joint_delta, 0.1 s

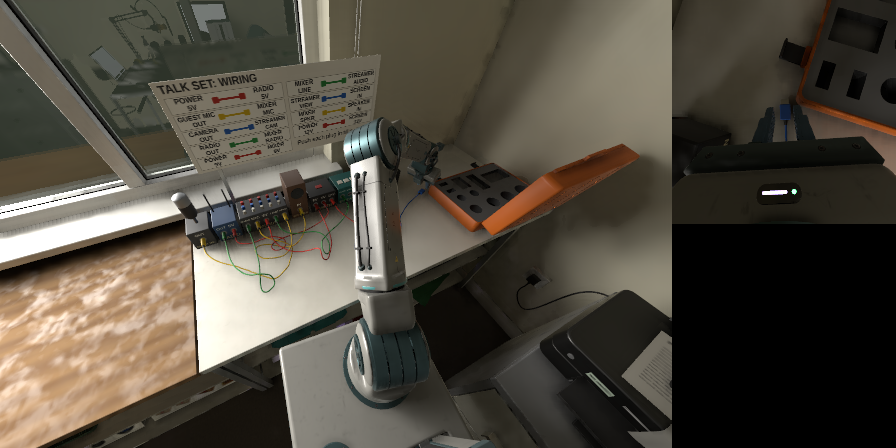R joints 9 51 -45 86 41 30 -4, 579 -449 53, 23 -44 -87, -88 -48 1, 26. Torso joints 410. Base. Camera -2 126 639, 62 -21 -75, -32 -95 0

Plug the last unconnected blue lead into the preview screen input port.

R513518525508514467490500 B500500500
